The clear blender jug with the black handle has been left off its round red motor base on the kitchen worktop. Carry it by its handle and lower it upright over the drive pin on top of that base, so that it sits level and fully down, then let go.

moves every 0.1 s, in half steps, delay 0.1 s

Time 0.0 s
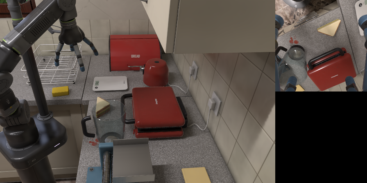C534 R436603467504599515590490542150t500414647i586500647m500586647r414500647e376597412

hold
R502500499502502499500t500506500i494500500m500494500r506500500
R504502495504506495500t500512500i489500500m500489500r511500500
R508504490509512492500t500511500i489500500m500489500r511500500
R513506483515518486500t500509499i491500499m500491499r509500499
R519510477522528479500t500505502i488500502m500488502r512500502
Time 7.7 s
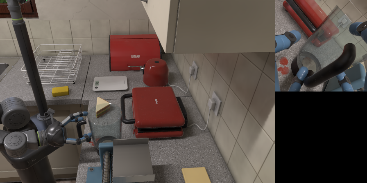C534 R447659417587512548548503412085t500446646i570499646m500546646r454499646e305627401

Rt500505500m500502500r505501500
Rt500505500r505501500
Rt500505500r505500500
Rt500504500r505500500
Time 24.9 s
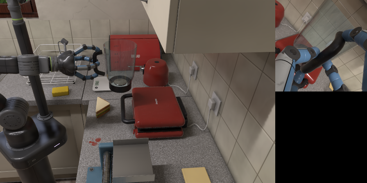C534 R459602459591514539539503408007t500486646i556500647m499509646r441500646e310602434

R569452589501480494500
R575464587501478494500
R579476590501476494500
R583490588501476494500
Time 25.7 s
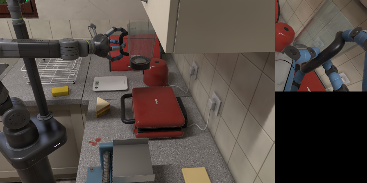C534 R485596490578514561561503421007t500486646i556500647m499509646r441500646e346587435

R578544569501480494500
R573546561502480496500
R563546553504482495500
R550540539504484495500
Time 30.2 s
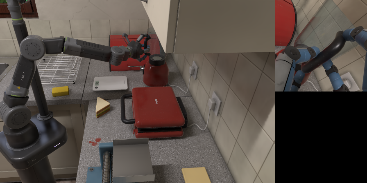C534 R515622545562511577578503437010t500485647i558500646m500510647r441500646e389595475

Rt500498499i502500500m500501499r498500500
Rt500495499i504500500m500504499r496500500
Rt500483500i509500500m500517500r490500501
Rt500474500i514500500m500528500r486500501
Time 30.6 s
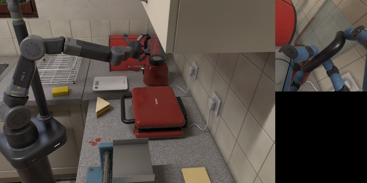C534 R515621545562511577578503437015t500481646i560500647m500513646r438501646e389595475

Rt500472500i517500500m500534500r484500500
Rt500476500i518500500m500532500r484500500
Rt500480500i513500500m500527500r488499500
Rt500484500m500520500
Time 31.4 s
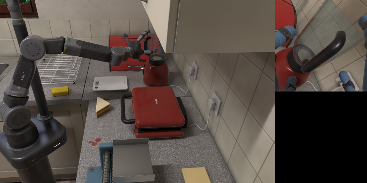C534 R515622545562511577578503437113t500435647i586500647m500564647r414500647e389595475

Rm500501500
Ri499500500
Ri498500500r502500500
Ri497500500r503500500
Ri496500500r504500500
Ri496500500r504500500
Ri496500500r504500500
Ri496500500r504500500
Ri496500500r504500500
Ri496500500r504500500
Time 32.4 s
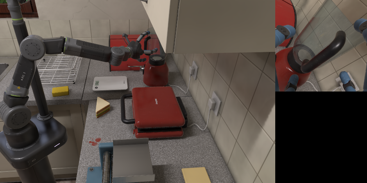C534 R515622545562511577578503437114t500435647i577500647m500565647r422500647e389595475

Ri496500500r505500500
Ri496500500r505500500
Ri495500500r505500500
Ri495500500r504500500
Ri495500500r504500500
Ri495500500r505500500
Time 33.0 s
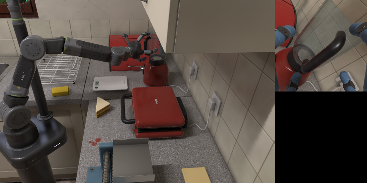C534 R515622545562511577578503437114t500435647i569500647m500565647r430500647e389595475

hold
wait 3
R497500495
R491502489
R480498475
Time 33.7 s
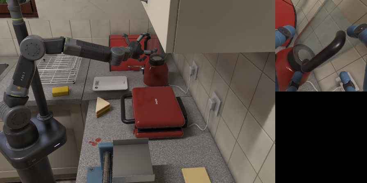C534 R514622545562511577578503437114t500435647i565500647m500565647r434500647e389595475

R467496462
R455486446
R449480437
R451470436
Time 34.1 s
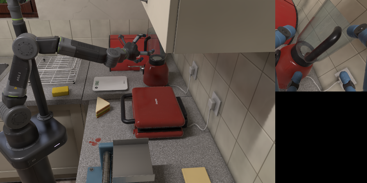C534 R509620538562510577578503437114t500435647i565500647m500565647r434500647e384592470

R457466446
R469466461
R480474475
R490484487498500501500
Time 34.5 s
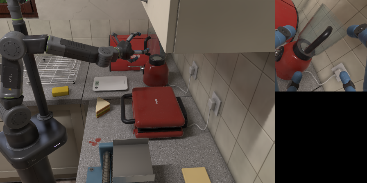C534 R502615529562510577578503437114t500435647i565500647m500565647r434500647e376588461

hold
hold
hold
hold
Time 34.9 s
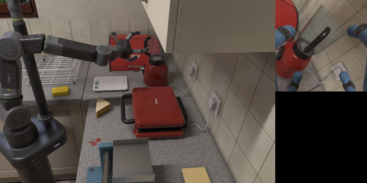C534 R501613528562511577578503437114t500435647i565500647m500565647r434500647e374587460

R500500500
hold
hold
hold
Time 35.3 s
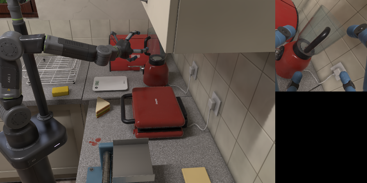C534 R501613528562511577578503437114t500435647i565500647m500565647r434500647e374587460

hold
hold
hold
hold
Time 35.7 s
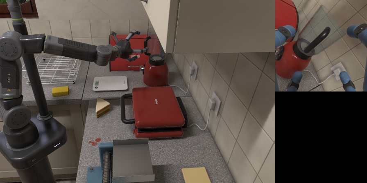C534 R501613528562511577578503437114t500435647i565500647m500565647r434500647e374587460

done
